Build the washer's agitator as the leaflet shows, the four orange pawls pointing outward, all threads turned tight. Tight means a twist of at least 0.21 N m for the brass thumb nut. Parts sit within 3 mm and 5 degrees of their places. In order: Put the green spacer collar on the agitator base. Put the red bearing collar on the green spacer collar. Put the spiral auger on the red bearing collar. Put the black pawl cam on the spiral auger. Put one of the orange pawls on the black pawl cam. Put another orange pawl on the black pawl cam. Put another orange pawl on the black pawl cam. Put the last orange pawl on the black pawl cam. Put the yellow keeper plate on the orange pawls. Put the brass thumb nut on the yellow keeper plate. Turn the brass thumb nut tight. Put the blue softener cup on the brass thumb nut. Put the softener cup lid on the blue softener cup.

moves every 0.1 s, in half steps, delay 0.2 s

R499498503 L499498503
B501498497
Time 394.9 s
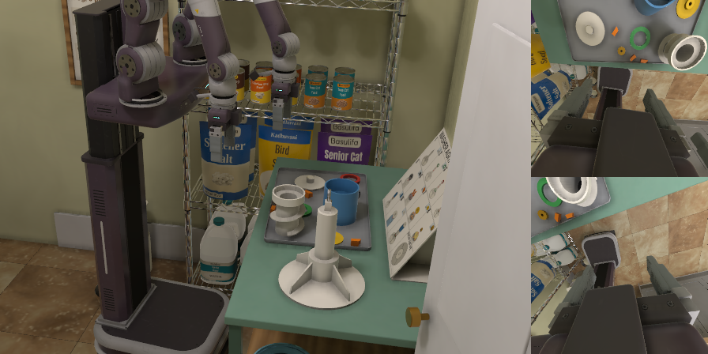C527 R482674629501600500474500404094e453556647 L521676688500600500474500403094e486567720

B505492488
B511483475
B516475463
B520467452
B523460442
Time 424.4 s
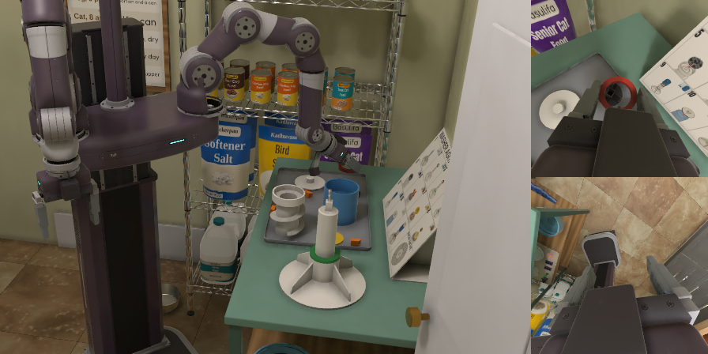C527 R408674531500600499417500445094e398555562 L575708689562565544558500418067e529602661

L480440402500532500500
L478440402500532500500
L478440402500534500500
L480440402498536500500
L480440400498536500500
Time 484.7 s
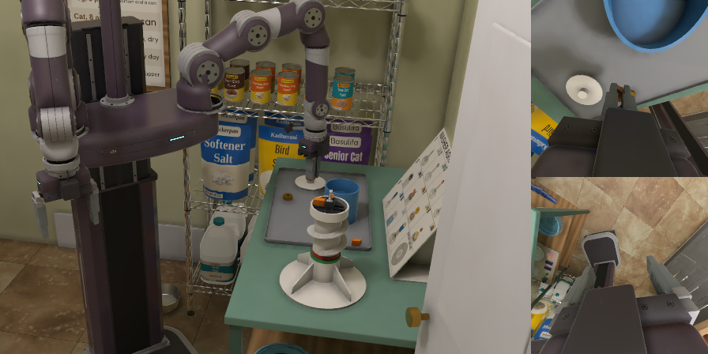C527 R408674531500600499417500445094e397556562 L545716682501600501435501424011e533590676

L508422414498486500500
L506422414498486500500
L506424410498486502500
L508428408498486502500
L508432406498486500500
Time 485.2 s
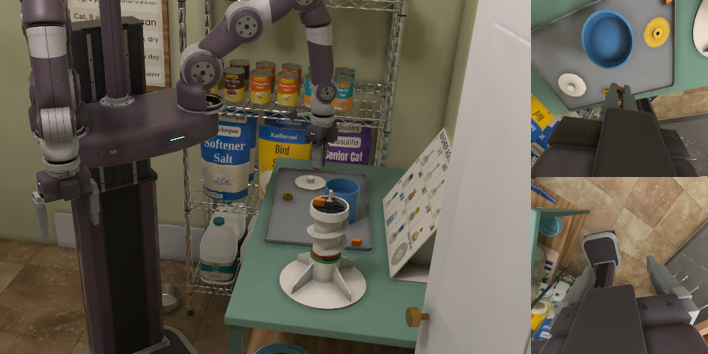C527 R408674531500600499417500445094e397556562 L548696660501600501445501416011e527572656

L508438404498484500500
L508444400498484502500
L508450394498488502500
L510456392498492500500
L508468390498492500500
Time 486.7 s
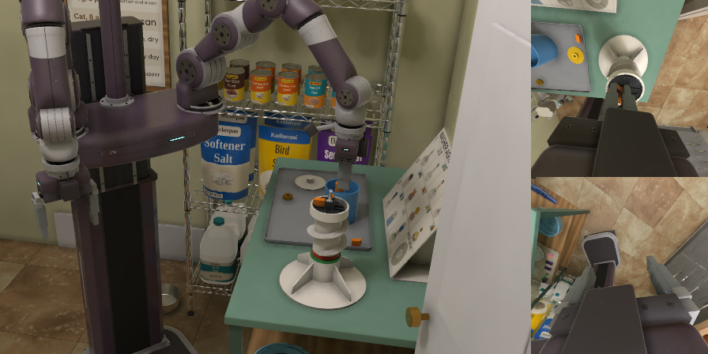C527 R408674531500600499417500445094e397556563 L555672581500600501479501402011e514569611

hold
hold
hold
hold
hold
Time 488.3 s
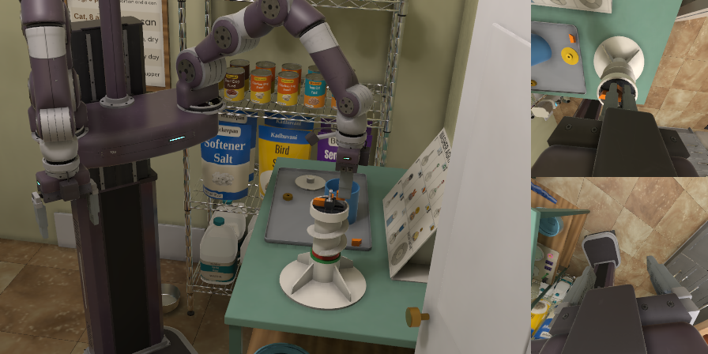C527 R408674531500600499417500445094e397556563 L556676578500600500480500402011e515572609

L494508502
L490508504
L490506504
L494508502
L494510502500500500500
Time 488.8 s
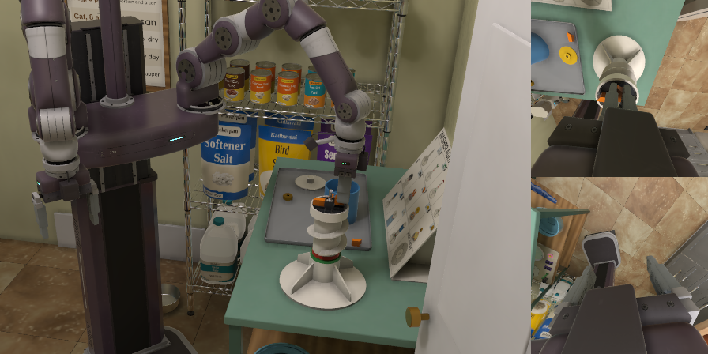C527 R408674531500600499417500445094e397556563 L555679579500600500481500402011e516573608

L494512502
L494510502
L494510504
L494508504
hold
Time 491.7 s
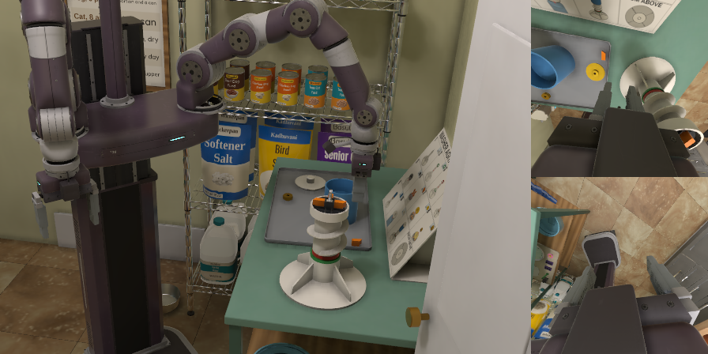C527 R408674531500600499417500445094e397556563 L569696610499600500488500401029e530581624

L516594540500506498500
L514586536
L510568526
L504550518
L500530508
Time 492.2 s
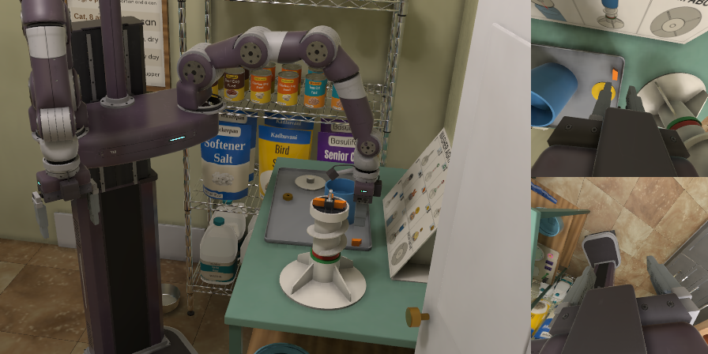C527 R408674531500600499417500445094e397556563 L574720620499600499485499401029e540601628

L498516502
L498508500
L498504500
hold
hold
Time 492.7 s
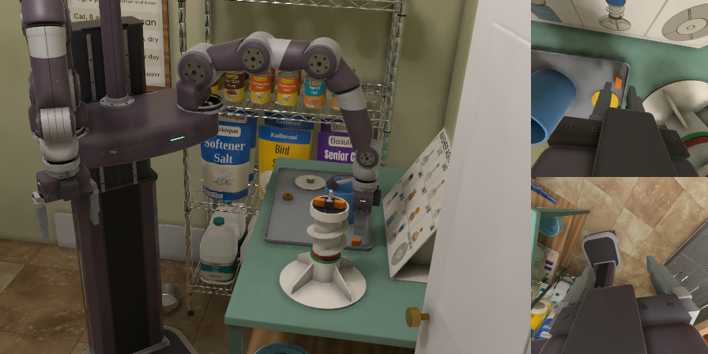C527 R408674531500600499417500445094e397556563 L574726622500600500485500401029e541608629

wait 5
L498498500
hold
hold
L498510502502492500494
L500524502502484500500
L500530502500484500500
L500528502500488498500
L498522502
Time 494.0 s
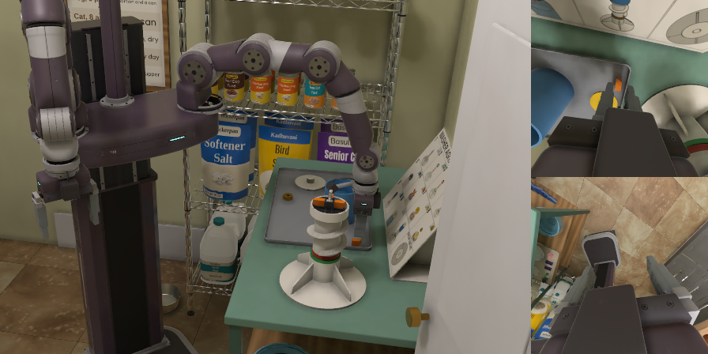C527 R408674531500600499417500445094e397556563 L575729622500600500491500400023e542611629

L498514500
L496508500
L498504500
hold
hold
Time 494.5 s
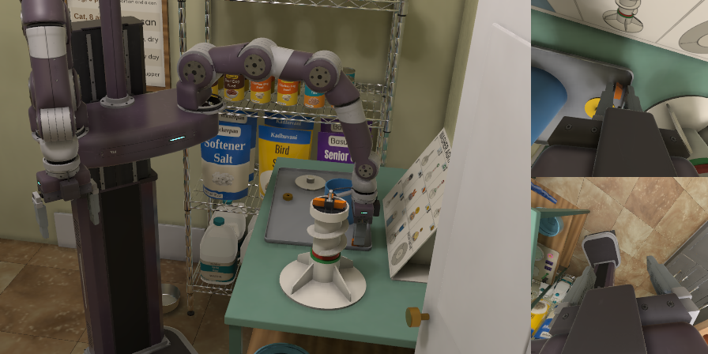C527 R408674531500600499417500445094e397556563 L575735622500600501496501400023e542616629

L498498502500500500477
hold
hold
hold
hold
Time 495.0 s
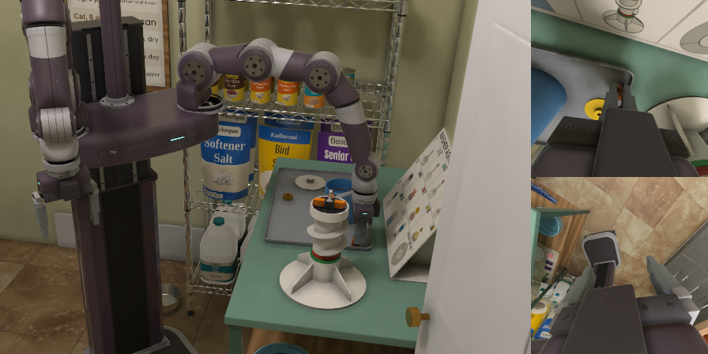C527 R408674531500600499417500445094e397556563 L575735622500600501496501400011e542617629

hold
L498474500
L498450496500504500500
L496430480500516500500
L492424462500532500500
L490416444500546502500
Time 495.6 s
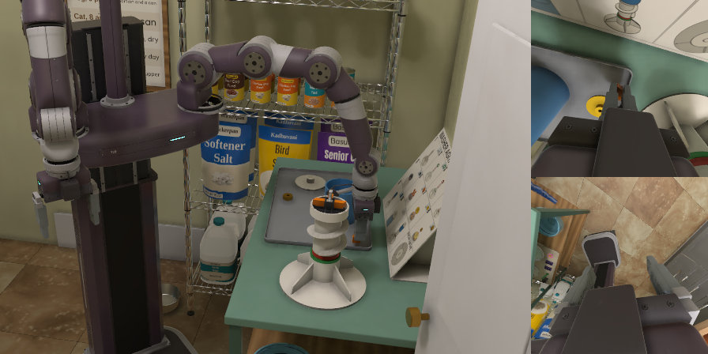C527 R408674531500600499417500445094e397556563 L575730622501600500495500400011e542612629

L490412436500552502500
L490412432500554502500
L488414434500556502500
L488412432500556502500
L488412432500556502500
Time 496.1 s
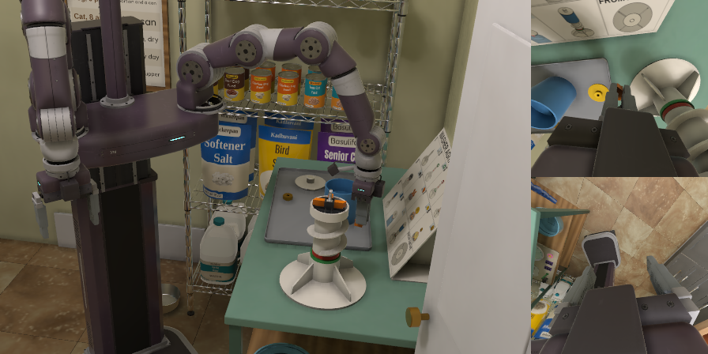C527 R408674531500600499417500445094e397556562 L573710608501600501458501409011e536595621

L486414432500558502500
L482416434498560500500
L478420438498562500500
L472428442500562502500
L462432440500560502500
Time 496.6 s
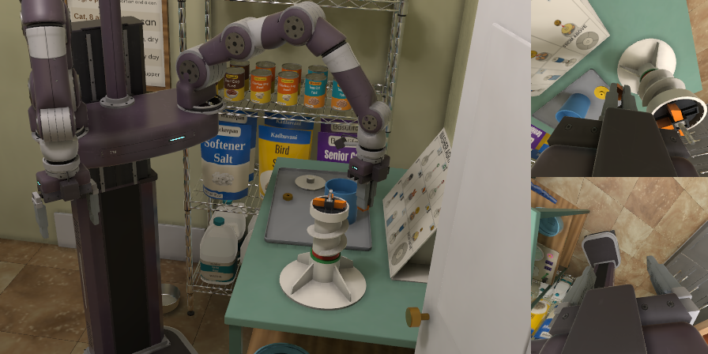C527 R408674531500600499417500445094e397556563 L571688591501600500418501442011e526582614

L448438440500556502500
L428456450500556500500
L412478462500556500500
L416498474500548502500
L432508482500538502500
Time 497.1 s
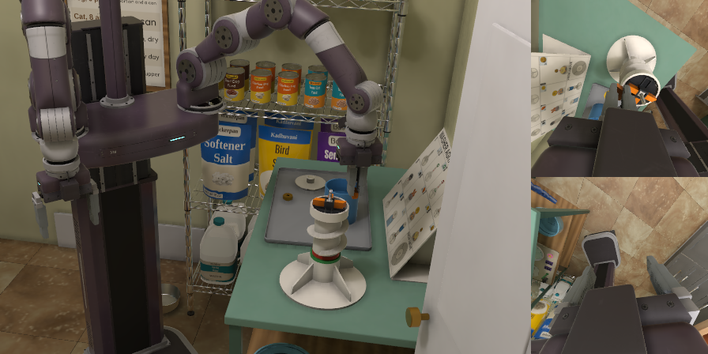C527 R408674531500600499417500445094e397556563 L559672576501600500400501492011e515572609

L460516492500522502500
L486516498
L498510502
hold
hold
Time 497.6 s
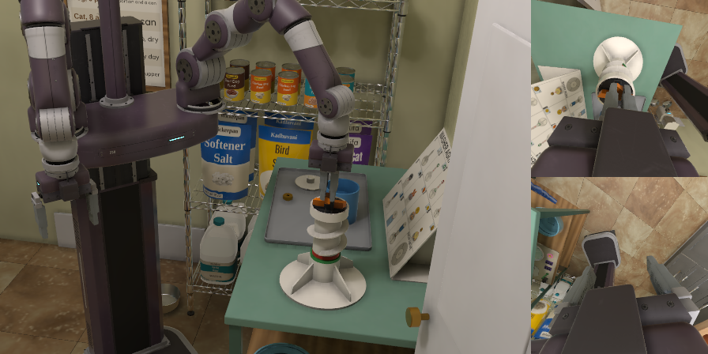C527 R408674531500600499417500445094e397556563 L545674571500600500402500520011e509569606

hold
hold
hold
L500500502
hold
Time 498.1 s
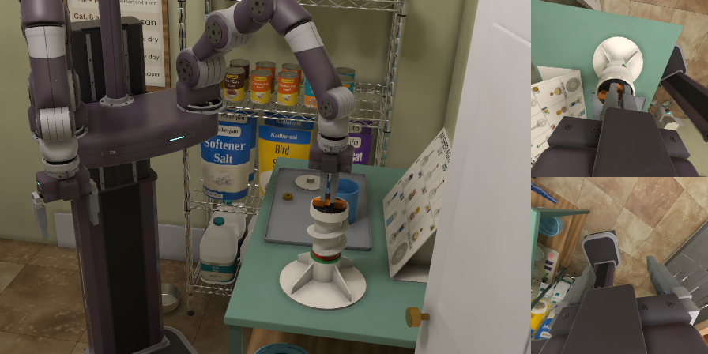C527 R408674531500600499417500445094e397556563 L545675571500600500402500519011e509570606

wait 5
L500500502
L502504504
L502508504500498500500
L500510502
L500510504
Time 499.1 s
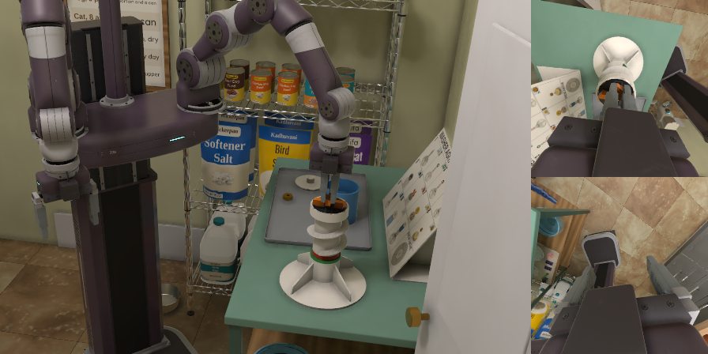C527 R408674531500600499417500445094e397556563 L546675572500600500402500519011e509570606

L500508506
L500506510
L498506508
L498508506
L498510504
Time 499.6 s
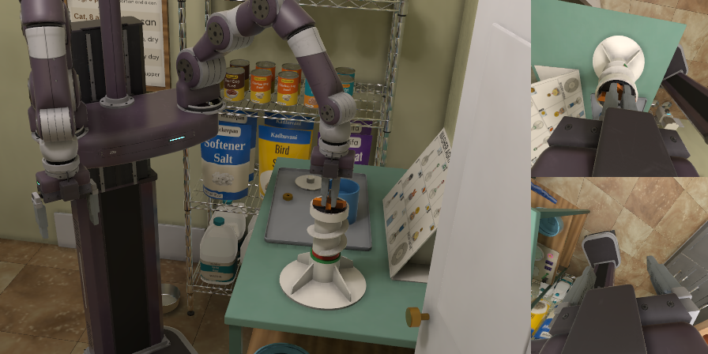C527 R408674531500600499417500445094e397556563 L546678573500600500402500519011e510572605

L500512504
L500512504
L500510504
L498506504
hold
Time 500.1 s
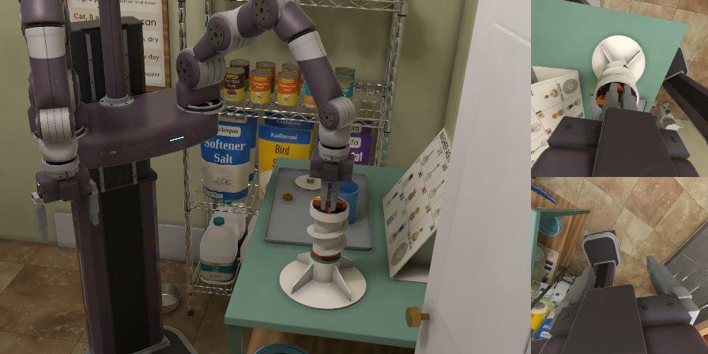C527 R408674530500600499417500445094e397556563 L546681573500600500402500519011e511573605

hold
L500498502500500500500
hold
L500500502
hold
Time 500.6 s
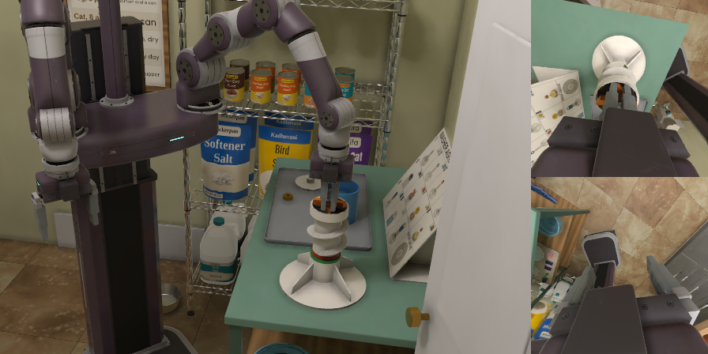C527 R408674530500600499417500445094e397556562 L546681573501600500402501519011e511573605

L498498502
hold
hold
hold
hold
L500498502500500500511
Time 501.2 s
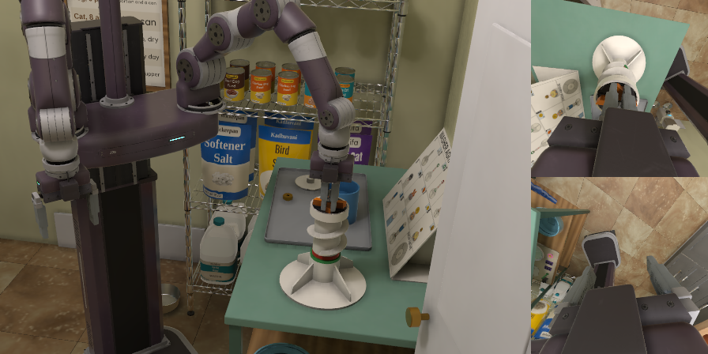C527 R408674531500600499417500445094e397556563 L546681573500600500402501519011e511573605

hold
hold
hold
L498488502
L496470504
L500458514
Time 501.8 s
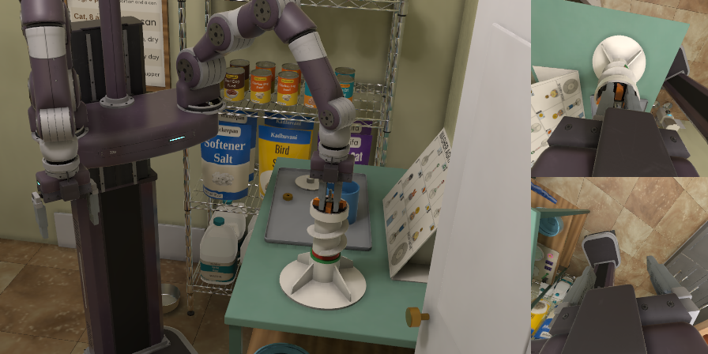C527 R408674531500600499417500445094e397556563 L547681573500600500402500519022e511573605

L504452534500498500500
L510464560500494502500
L516482584500492502500
L520504600502490500514
L520526602502488500500
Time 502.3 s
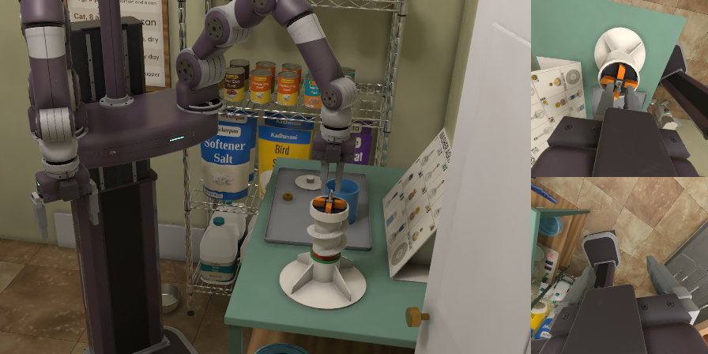C527 R408674531500600499417500445094e397556563 L548672581500600499401500516022e509566611

L518546594502490500500
L516562586502494500500
L512574576
L510582568
L510588562500500498500
